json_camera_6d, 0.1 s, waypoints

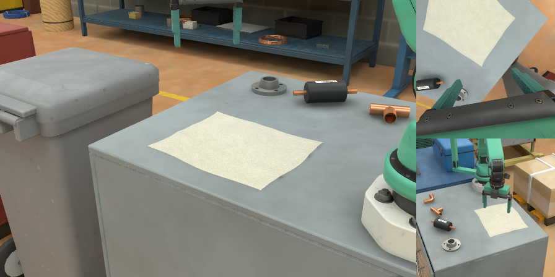R -2 -203 927, 1 90 43, -99 7 -12, 110. Camera 1310, -1 -90 -43
{"arm": {"position": [-0.002, -0.203, 0.927], "rotation": [0.143, 0.424, -0.894, -0.990, 0.073, -0.123], "gripper": 0.110}}

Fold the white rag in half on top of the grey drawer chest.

{"arm": {"position": [-0.002, -0.203, 0.927], "rotation": [0.143, 0.424, -0.894, -0.990, 0.073, -0.123], "gripper": 0.099}}
